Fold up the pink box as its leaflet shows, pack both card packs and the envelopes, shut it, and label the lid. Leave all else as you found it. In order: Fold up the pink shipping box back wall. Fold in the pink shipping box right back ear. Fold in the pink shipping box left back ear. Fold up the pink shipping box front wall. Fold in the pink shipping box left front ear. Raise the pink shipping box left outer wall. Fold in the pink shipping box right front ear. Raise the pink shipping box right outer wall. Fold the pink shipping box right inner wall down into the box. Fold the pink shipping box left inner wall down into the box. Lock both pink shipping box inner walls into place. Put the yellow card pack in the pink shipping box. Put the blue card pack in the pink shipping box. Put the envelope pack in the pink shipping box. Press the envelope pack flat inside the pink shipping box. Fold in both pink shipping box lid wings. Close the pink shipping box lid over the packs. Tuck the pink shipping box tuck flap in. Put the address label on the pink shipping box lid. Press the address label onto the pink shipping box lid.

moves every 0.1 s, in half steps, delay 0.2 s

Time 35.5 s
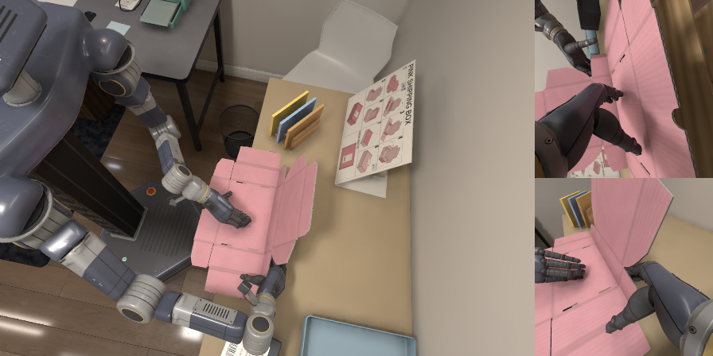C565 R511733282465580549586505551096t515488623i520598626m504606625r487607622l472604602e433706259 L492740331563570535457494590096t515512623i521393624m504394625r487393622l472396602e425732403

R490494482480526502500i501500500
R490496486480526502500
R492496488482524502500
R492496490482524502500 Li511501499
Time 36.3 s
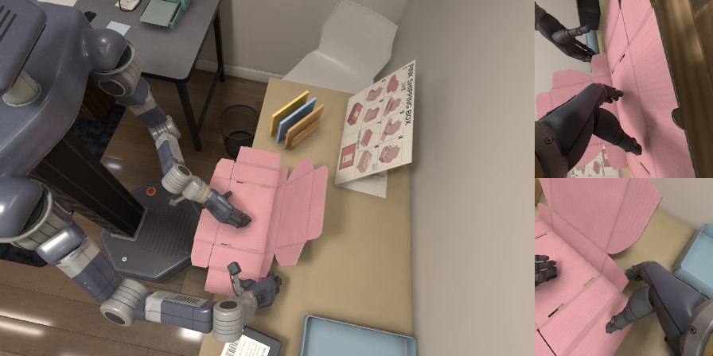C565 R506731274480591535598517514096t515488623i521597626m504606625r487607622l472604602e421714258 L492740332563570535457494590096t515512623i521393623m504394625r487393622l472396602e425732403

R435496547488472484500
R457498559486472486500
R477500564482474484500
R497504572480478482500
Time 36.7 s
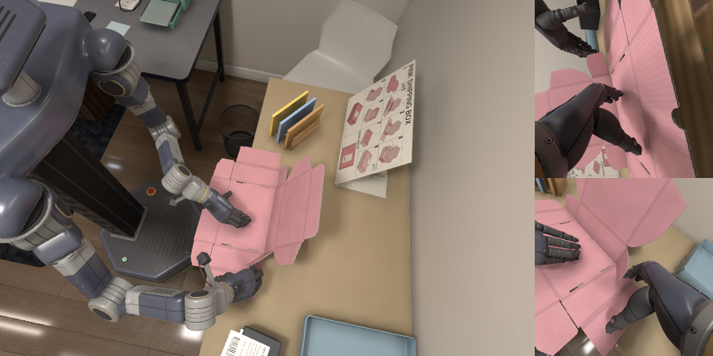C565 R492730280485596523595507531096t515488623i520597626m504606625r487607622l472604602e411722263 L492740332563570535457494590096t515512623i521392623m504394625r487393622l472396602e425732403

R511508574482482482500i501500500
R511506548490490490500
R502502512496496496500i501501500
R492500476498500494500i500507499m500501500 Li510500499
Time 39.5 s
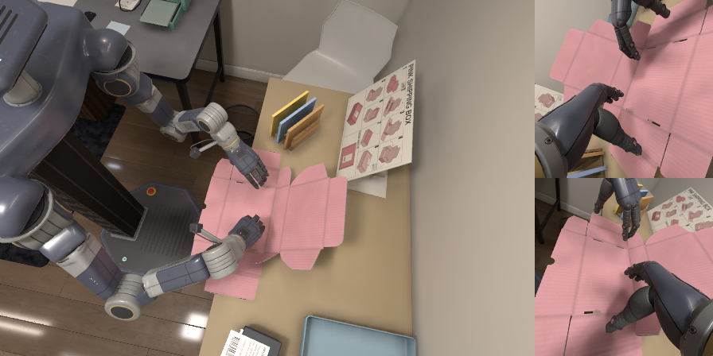C565 R498729309491600505554500584096t515488623i521606624m504606626r487607622l472604602e427714263 L502722361513599507433503574096t515512623i521394624m504394625r487393622l472396602e438728408

R512540528504482502500 L545480547486480522500
R502532508 L553482539486478522500
R496530500 L556482535488476522500
R496526498 L558484533488476522500
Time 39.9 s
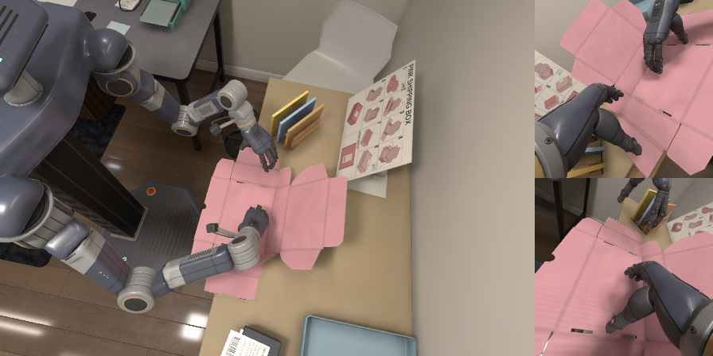C565 R501739316487599507539499592096t515488623i521606624m504606626r487607622l472604602e431713266 L510718372494600496422498563096t515512623i521394624m504394625r487393622l472396602e448723411

R496522500 L558484531488476522500
L556486529490478520500e546464513
Rm498499501 L536492518494486512500e528476512
L512498508
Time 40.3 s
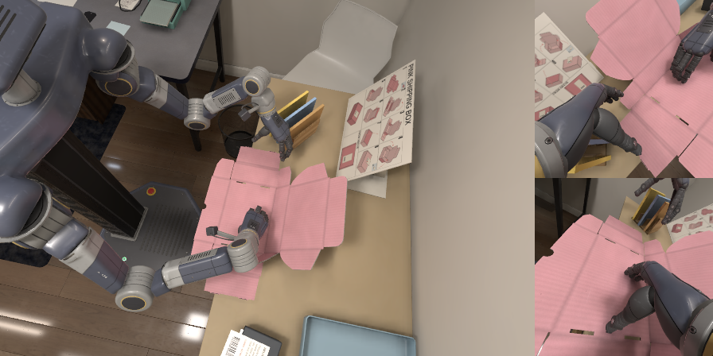C565 R501741316490599509540496592096t515487623i521606624m505607624r487607622l472604602e429714266 L522714379478596484413488549096t515512623i521394624m504394625r487393622l472396602e459715413

hold
Rm498500502
Rm498500502
Rt500501500
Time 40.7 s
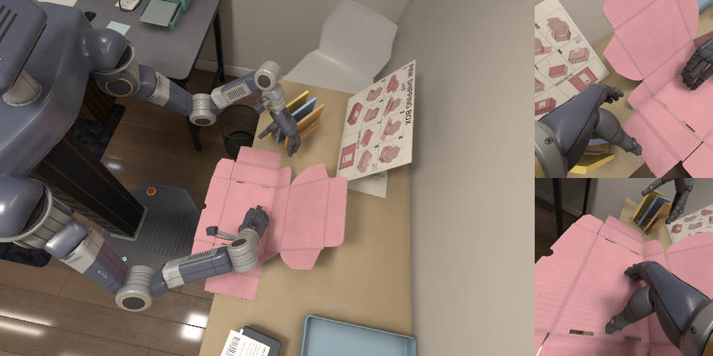C565 R501741316490599509539496592096t515487623i521606624m505607624r487607622l472604602e429714266 L525714381476595482412486545096t515512623i521394624m504394625r487393622l472396602e460714414

L502502498
Rt500501500m497499502
Rt500502501
hold
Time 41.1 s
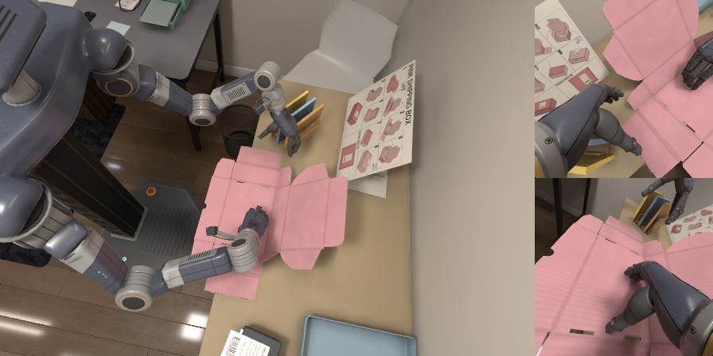C565 R501741316490599509539496592096t515487622i521606624m505607625r487607622l472604602e429714266 L525714380476595482412486545096t515512623i521394624m504394625r487393622l472396602e460714414

hold
R496518498494500506500
L508502494506494498500
L520506484516486496500
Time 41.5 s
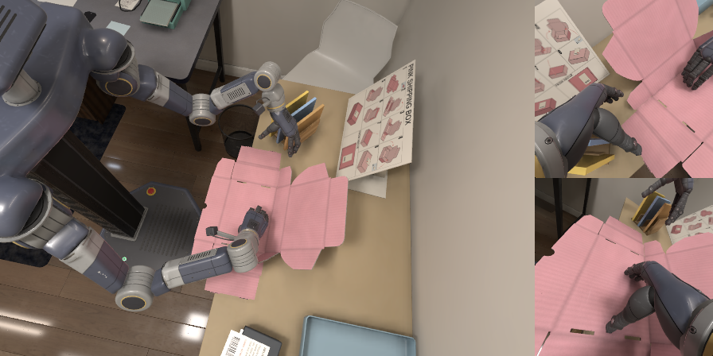C565 R501741316490599509539496592096t515488623i521606624m504607625r487607622l472604602e429714266 L525714380476595482412486545096t515512623i521394624m504394625r487393622l472396602e460714414

Rm498498502 L528506476522480496500
Rm498497502 L532508476524480496500
L530516476524480496500
L526524476524480494500
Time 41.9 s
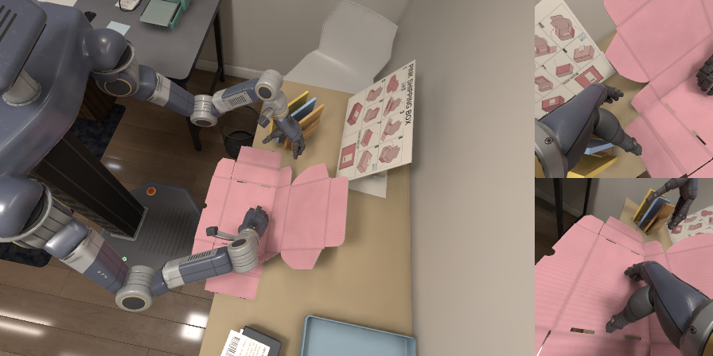C565 R501741316490599509539496592096t515489623i521606624m504608625r487607622l472604602e429714266 L531716376480598493407483531096t515512623i521394624m504394625r487393622l472396602e463712411

Rt500500499 L516536478518486496500
Rm498496501 L504552484508494498500
Rt500499499 L496562488
Rm499495501 L492562492
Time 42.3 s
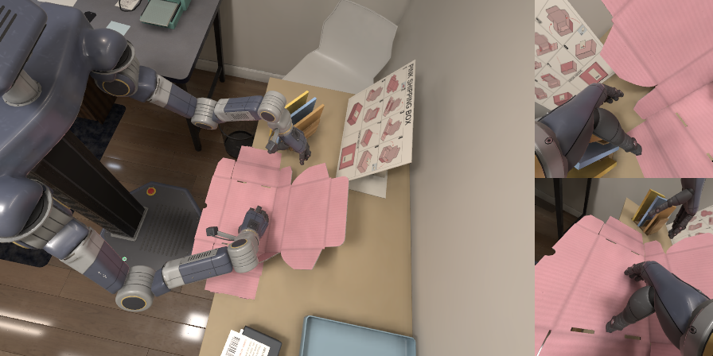C565 R501741316490599509539496592096t515488623i521606624m504608625r487607622l472604602e429714266 L535724372483598504403482519096t515512623i521394624m504394625r487393622l472396602e463712407

Rt500501501 L488556492
Rt500502501m499495502 L480544490
R496518498t501503501m499495502 L468520500494506498500
Rt501504501 L454490523484516498500
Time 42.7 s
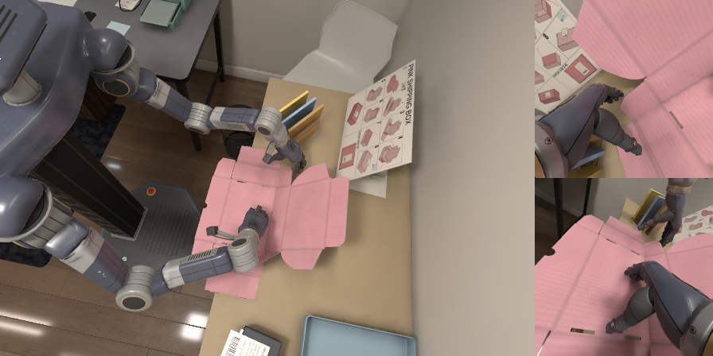C565 R501741316490599509539496592096t515488623i521606624m504608625r487607622l472604602e430714266 L532736370483598504403483519096t515512623i521394624m504394625r487393622l472396602e456718407

Rm499494502 L448472533478524498500
Rt501505501 L446470523480528498500
Rm499493502 L450472509482530498500
Rt501505501 L456474497486532498500
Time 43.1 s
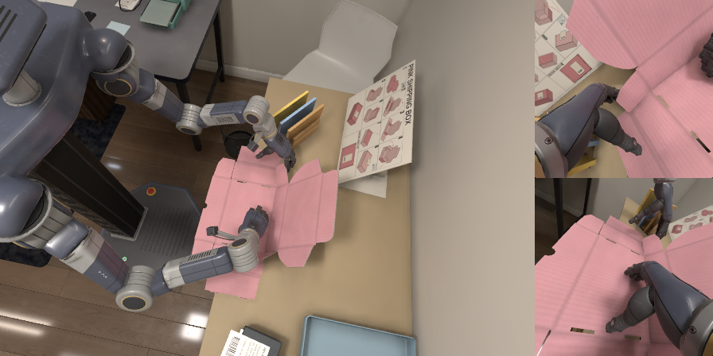C565 R501741316490599509539496592096t515488623i521606624m504608625r487607622l472604602e430714266 L522732375485599493408488536096t515512623i521393624m504394625r487393622l472396602e447724410

L462480487490534498500i500502500
Rt500503500m499492502 L472486480494534496500i500502501
L480490472498532494500
Rm499491502 L481494460500532492500
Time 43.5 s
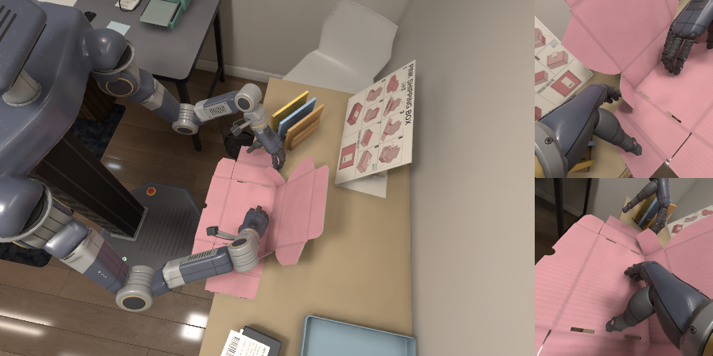C565 R501741316490599508539496592096t516489623i521606624m504608625r487607622l472604602e430714266 L513727372485598489419494559096t515512623i521395624m504394625r487393622l472396602e445725411

L483502444504520488500
Rt500504501 L485512430508500484500i501500500
L487518428508482484500i501499500
Rm499491502 L493520436508472486500i501498499e478512482
